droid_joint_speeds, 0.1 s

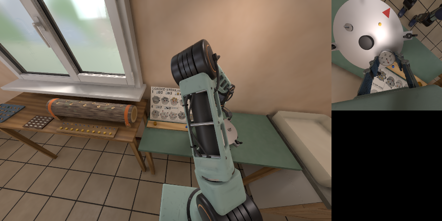R joints -28 44 -54 108 46 52 81, 492 -96 204, 1 1 -100, -78 63 0, 52. Torso joints 439. Base. Camera 0 144 797, 70 7 -71, 11 -99 0

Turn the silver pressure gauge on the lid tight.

[-0.23, 0.26, -0.37, 0.00, 0.34, 0.22, 1.93, 0.66, -0.001, 0.000, 0.000, 0.00]
